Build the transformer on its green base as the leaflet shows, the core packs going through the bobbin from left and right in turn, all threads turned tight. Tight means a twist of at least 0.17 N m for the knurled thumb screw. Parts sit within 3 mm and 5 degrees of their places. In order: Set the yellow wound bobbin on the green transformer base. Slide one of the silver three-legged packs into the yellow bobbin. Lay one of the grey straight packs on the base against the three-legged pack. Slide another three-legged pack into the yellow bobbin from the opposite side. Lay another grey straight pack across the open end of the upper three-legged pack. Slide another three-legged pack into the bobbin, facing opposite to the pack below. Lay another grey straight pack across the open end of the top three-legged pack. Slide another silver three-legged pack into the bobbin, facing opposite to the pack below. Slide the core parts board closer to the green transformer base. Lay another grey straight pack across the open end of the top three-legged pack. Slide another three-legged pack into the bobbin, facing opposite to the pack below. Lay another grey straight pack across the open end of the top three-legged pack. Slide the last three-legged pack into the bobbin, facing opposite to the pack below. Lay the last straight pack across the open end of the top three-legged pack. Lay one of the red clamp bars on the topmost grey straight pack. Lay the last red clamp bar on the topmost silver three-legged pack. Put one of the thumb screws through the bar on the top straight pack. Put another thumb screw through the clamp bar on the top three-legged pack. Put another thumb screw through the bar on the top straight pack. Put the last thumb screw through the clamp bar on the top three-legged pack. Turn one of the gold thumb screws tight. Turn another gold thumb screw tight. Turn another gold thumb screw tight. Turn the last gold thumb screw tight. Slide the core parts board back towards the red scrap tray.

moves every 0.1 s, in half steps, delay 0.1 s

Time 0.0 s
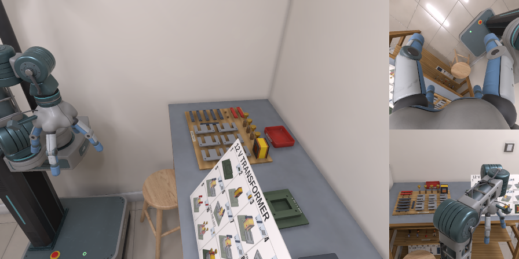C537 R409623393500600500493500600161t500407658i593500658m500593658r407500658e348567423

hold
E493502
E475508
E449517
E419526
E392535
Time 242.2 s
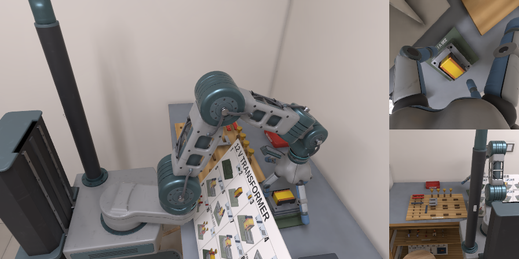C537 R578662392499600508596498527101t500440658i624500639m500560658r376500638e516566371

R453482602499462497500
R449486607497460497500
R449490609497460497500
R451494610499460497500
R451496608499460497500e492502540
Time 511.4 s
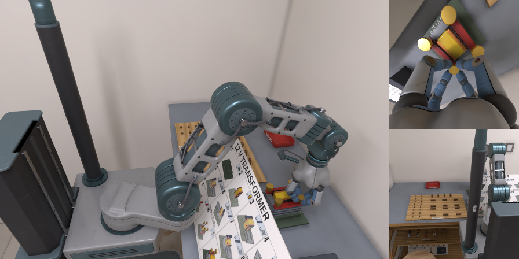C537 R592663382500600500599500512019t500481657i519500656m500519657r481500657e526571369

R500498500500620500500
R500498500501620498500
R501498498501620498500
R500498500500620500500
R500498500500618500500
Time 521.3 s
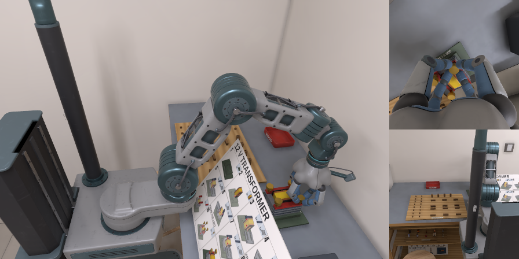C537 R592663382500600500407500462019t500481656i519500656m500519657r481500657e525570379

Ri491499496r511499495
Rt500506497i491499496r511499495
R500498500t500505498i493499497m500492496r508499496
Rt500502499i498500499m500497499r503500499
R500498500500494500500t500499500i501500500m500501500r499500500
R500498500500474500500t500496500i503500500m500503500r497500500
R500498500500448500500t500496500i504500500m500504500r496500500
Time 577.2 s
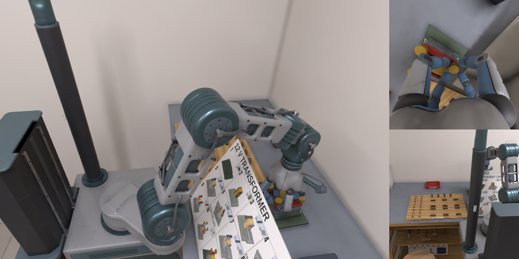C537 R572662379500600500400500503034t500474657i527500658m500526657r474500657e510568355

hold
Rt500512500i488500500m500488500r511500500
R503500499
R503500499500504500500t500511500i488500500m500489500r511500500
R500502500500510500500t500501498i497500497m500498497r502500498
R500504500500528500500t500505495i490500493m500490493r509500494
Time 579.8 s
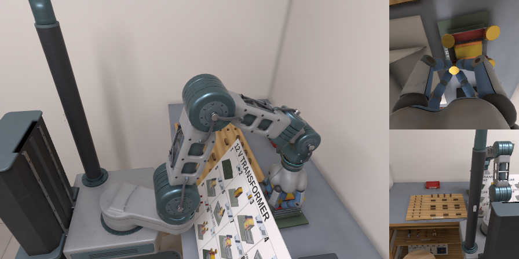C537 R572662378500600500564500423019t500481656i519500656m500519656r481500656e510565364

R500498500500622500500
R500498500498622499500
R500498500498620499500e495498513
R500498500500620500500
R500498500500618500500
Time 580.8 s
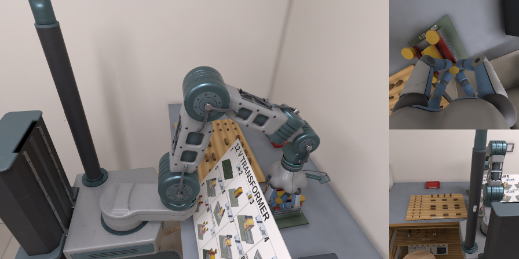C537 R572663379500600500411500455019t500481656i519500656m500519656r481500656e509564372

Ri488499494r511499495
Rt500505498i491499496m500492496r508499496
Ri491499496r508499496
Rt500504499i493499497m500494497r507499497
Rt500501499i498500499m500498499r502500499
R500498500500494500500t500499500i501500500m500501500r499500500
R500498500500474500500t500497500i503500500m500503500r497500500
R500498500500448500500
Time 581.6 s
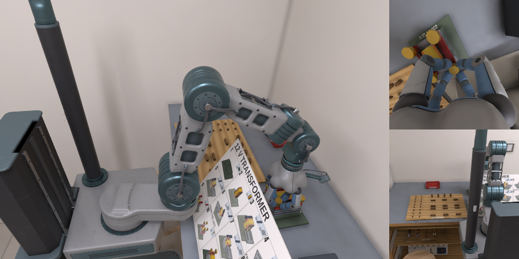C537 R572662379500600500413500451023t500479656i521500657m500521656r479500656e509564372

R500500500500418500500
R500500500500394500500
R500500500500382500500t500498500i502500500m500502500r498500500
R500500500500380500500t500498501i503500501m500503501r497500501e502502475
R500500500500380500500t500498501
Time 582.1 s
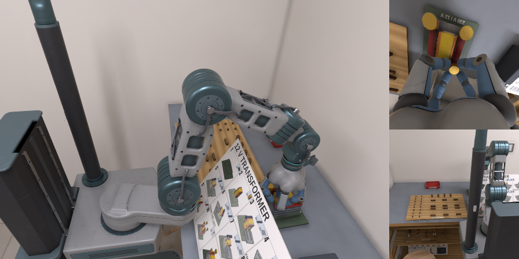C537 R572662379500600500480500402028t500476657i523500657m500523656r477500656e509564369

R501498498500380500500t500498501
R500498500502380501500
R500500500502380501500i501500500
R501500498500382500500m500501500
R500500500500382500500
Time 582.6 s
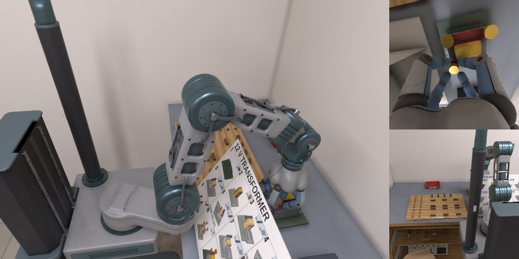C537 R572662378500600500578500437032t500474658i525500657m500525657r475500657e510564364

R499500502500380500500
R500500500500380500500
R501500498500380500500
R500500500500380500500
R500500500500380500500
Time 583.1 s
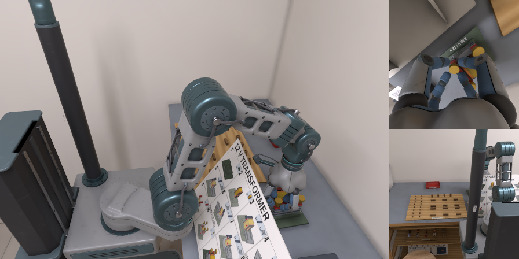C537 R572662378500600500592500540033t500474658i526500657m500526657r475500657e510565361

R500500500500380500500
R500500500500380500500
R500500500500380500500
R500500500500380500500
R498500499500380500500
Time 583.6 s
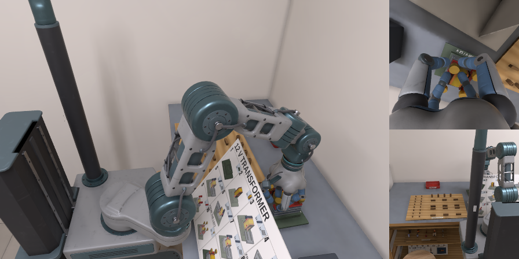C537 R573662378500600500506500600033t500474658i526500657m500526657r475500657e510566358

R500500500500380500500
R500498500500382500500
R500500500500382500500
R500500500501384498500
R500500500501398498500
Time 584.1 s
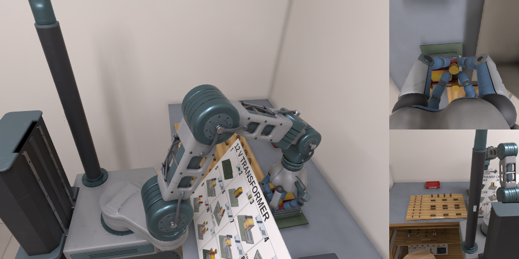C537 R572662378500600500415500552033t500474658i526500657m500526657r475500657e511567356

R500500500500420500500
R500500500500454500500
hold
R500498500500498500500
hold
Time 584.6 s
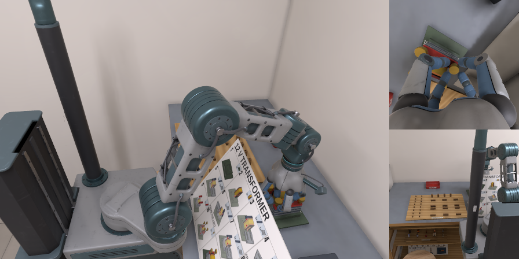C537 R572662378500600500400500506033t500474658i526500657m500526657r475500657e511567355

hold
R500500500500506500500t500512500i488500500m500489500r511500500
R500500500500516500500
R500500500500542500500t500508500m500489500r510500500e499502496
R498500499500570500500t500502497i496500497m500496497r504500497
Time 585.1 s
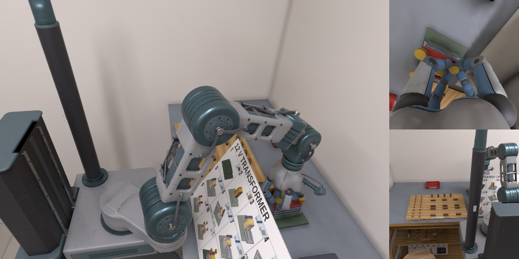C537 R573662379500600500401500515020t500481659i520500659m500521658r480500658e511567356

R498502499500594500500t500507495i489500493m500489493r511500493
R500504500500610500500t500512493i482500489m500483489r518500489
R500500500500616500500t500511494i483500490r517500490
R500500500500616500500r516500491
R500500500500616500500i484500491
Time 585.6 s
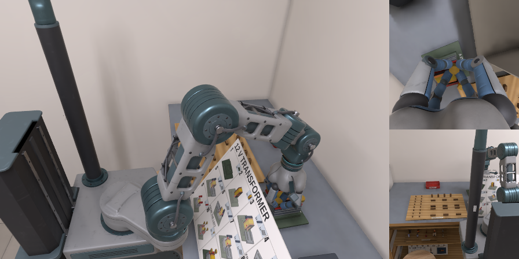C537 R572662378500600500451500587019t500482657i519500657m500519657r481500657e510567356

R500498500500618500500m500484492
R500498500500618500500
R500498500500618500500
R500498500502618501500
R500498500502618501500e503500503
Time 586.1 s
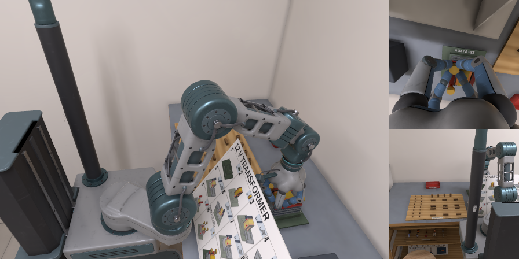C537 R572662378500600500553500585019t500482657i519500657m500519657r481500657e510566359

R502498501500616500500
R502498501500616500500
R502498501500618500500
R500498500500618500500
R500498500500618500500
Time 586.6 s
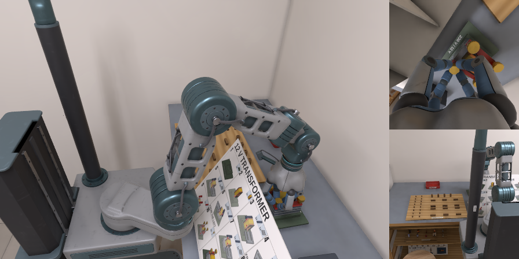C537 R572662379500600500600500494019t500481657i519500657m500519657r481500657e510565361

R500498500500618500500
R501498498500616500500
R501498498500616500500
R500498500500618500500
R500498500500618500500e497498509
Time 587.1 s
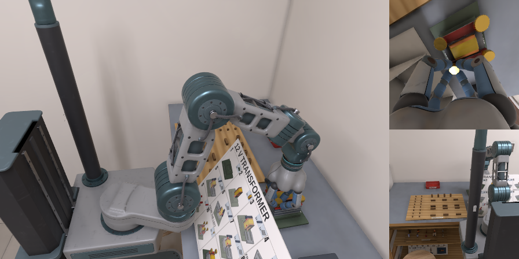C537 R572662379500600500543500410019t500481657i519500657m500519657r481500657e510564365

R500498500500618500500
R501498498500616500500
R500498500500616500500
R500498500500614500500
R500498500500600500500
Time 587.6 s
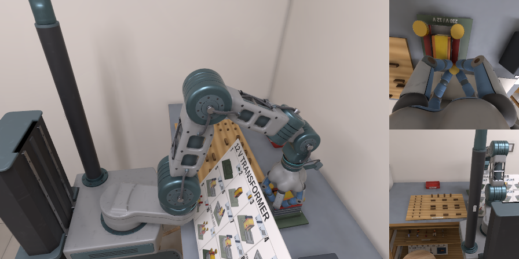C537 R572662379500600500442500419019t500482657i519500657m500519657r481500657e509564369

R500498500498580499500
R500498500498546499500
R500498500500516500500
hold
hold
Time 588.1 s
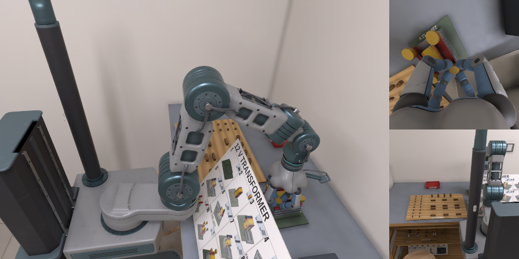C537 R573662379500600500411500455019t500482657i519500657m500519657r481500657e509564372

hold
hold
Rt500509495m499484491r516499491
R500496500
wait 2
Rt500505498i492500496m500492496r508500496
R500496500500494500500t500500501i501500500m500500501r500500501
R500496500500474500500t500498500i502500500m500502500r498500500
R500498500500448500500t500496500i504500500m500504500r496500500
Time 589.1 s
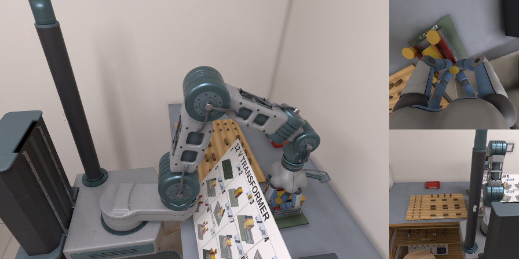C537 R573662379500600500413500451021t500480657i520500657m500521657r480500657e509564372

R500500500500418500500
R500500500500394500500e500502477
R498500499500384500500t500498500i502500500r498500500
R499500497500380500500t500498500i502500500m500501500r498500500
R500500500502380501500i502500500m500502500
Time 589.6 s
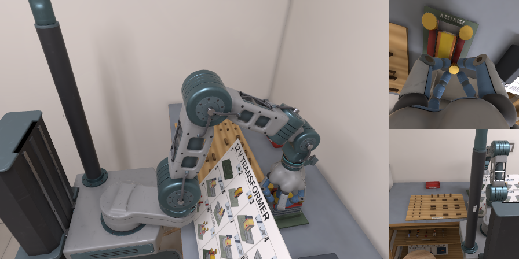C537 R572662378500600500479500402029t500476657i524500657m500524657r476500657e509564368

R500500500502380501500t500498500
R500500500500380500500t500499501r499500501
R500500500500380500500
R500500500500380500500
R500500500500380500500
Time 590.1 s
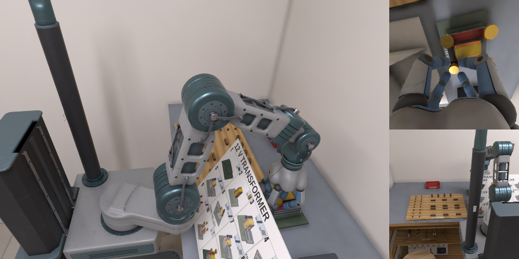C537 R572662379500600500578500437033t500474658i525500657m500526657r474500658e510565364

R500498500500380500500
R500498500500380500500
R500500500500382500500
R500502500500382500500
R500500500500380500500
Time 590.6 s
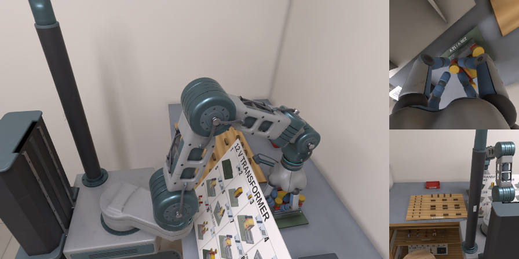C537 R572662379500600500592500540033t500474658i525500657m500526657r474500658e510565361

R500498500500380500500
R500500500500380500500
R500500500500380500500
R500500500500380500500
R500500500500380500500
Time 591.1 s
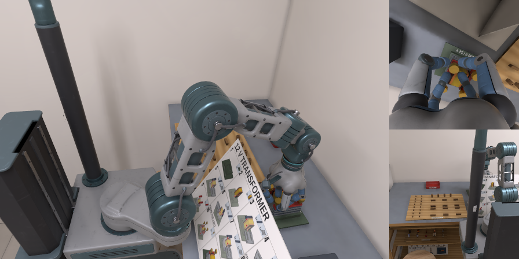C537 R573662379500600500507500600033t500474658i525500657m500526657r474500658e510566358

R500500500500380500500
R500500500500380500500
R500500500500380500500
R500500500501384498500
R500500500501400498500
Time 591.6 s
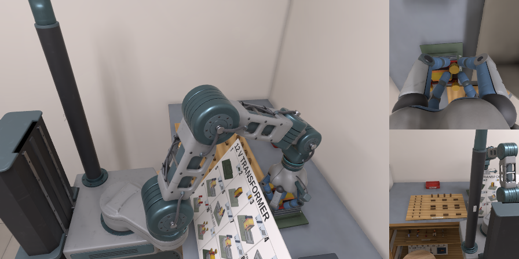C537 R573662379500600500414499552033t500474658i525500657m500526657r474500658e511567356

R498500499500420500500
R500500500500454500500
R500500500500484500500
hold
hold
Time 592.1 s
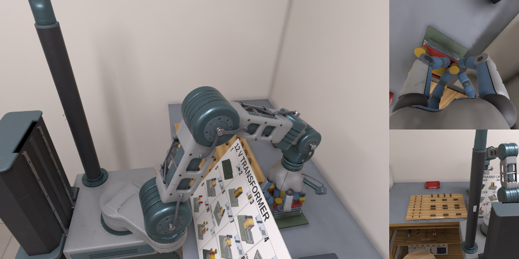C537 R572662379500600500400500506033t500474658i525500657m500526657r474500658e511567356

hold
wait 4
R500500500500506500500t500512500i489500501m500489501r512500500
R500500500500516500500e500504494
R500502500500540500500t500506499i489500500m500489500r508500499
R500502500500568500500t500503498i497500498m500497498
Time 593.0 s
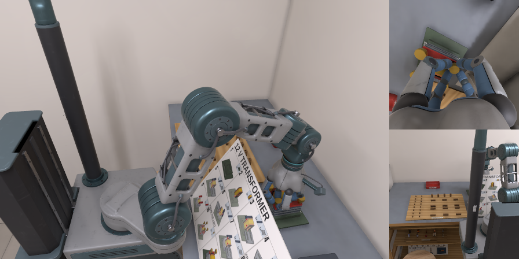C537 R573662379500600500401500515021t500481659i520500659m500520659r481500659e511568355

R500504500500594500500t500508495i490500494m500491494r510500494
R500502500500610500500t500513494i484500490m500484491r517500491
R500500500500616500500t500515493i479500489m500480489r520500489
R500500500500618500500t500514493i480500489m500481490
R500500500500618500500
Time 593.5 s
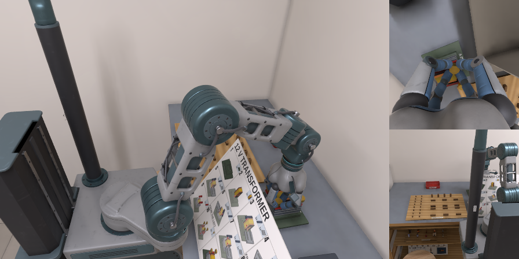C537 R573662378500600500451500587019t500482658i519500658m500519658r481500658e510567356

R500500500500618500500r519500490
R500500500499618502500
R500500500499616502500
R500500500500616500500
R500500500500618500500
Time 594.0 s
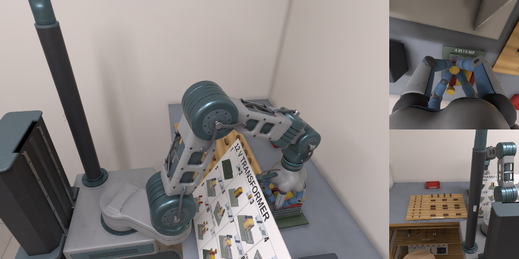C537 R572662378500600500553500585019t500482658i519500658m500519657r482500658e510566359

R500500500500618500500e501498503
R502500501500618500500
R502500501501618498500
R502500501500618500500
R502500501500616500500
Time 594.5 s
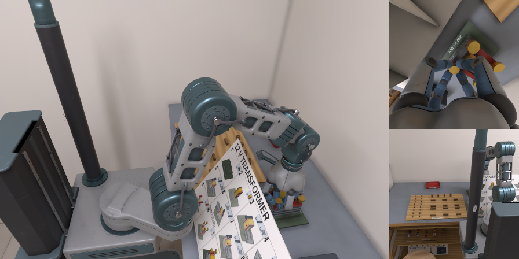C537 R572662378500600500600500493019t500482658i519500658m500519657r481500658e510565361

R502500501500616500500
R502500501501618498500
R502500501501618498500
R502500501500618500500
R503500499500618500500
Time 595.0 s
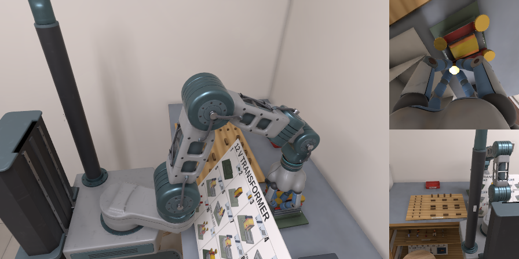C537 R572662379500600500543500409019t500482658i519500658m500519657r481500658e510564365

R503500499500616500500
R501498498500616500500e496500511
R501498498500618500500
R501500498500616500500
R500500500498600499500
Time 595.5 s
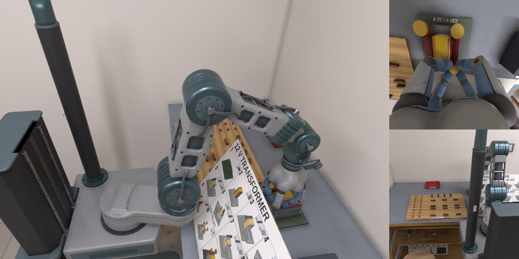C537 R572662379500600501433500426019t500482658i519500658m500519657r481500658e509564370

R500498500498578499500
R500498500500546500500
hold
hold
hold
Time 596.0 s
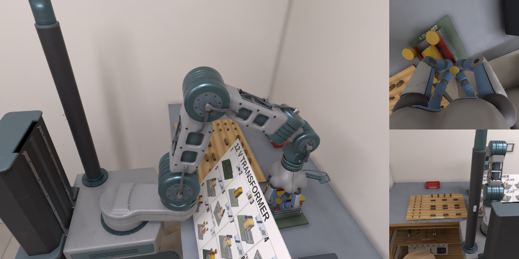C537 R573662379500600500411500455019t500482658i519500658m500519657r481500658e509564372

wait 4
Rt500506497i490500495m500490495r510500495
R501498498500494500500t500501500i501500500m500501500r501500500
R501498498500474500500t500498500i502500500m500502500r498500500
R501498498500448500500t500496500i504500500m500504500r496500500
R498498499500418500500t500493499i506500499m500506499r493500499
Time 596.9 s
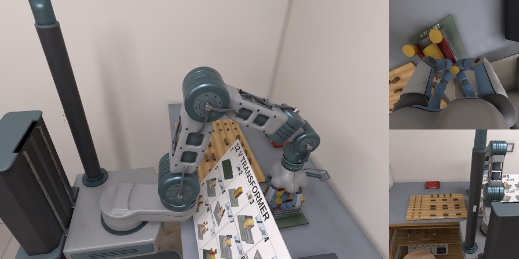C537 R573662379500600500417500444023t500480658i521500658m500522658r479500658e509564371

R498500499500394500500t500493500r494500499e502500477
R500500500500382500500t500496500i503500500m500503500
R501500498500380500500t500499500r499500500
R500500500500380500500m500499500
R499500502500380500500
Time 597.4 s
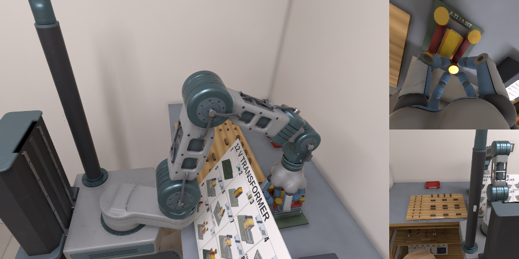C537 R572662378500600500501500400034t500474658i526500658m500527657r473500657e509564367

R500500500500380500500
R500500500502380501500
R500500500502382501500
R500500500500382500500
R500500500500380500500
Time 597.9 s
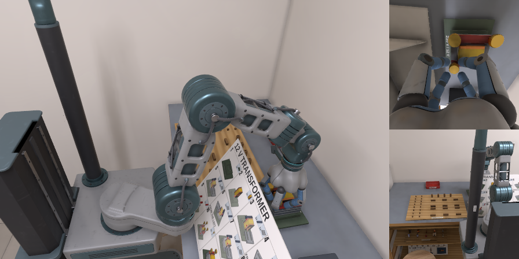C537 R572662378500600500589500455033t500474657i526500658m500526657r474500658e510565363

R500500500500380500500
R500500500500380500500
R500500500500380500500
R500500500500380500500
R500500500500380500500
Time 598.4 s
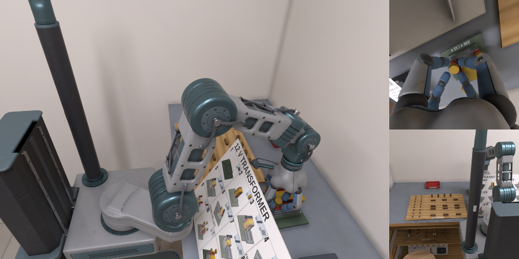C537 R572662379500600500581500559033t500474657i526500658m500526657r474500658e510565360

R500500500500380500500e502506484
R500500500500380500500
R501498498500380500500
R500500500500380500500
R499500502500380500500
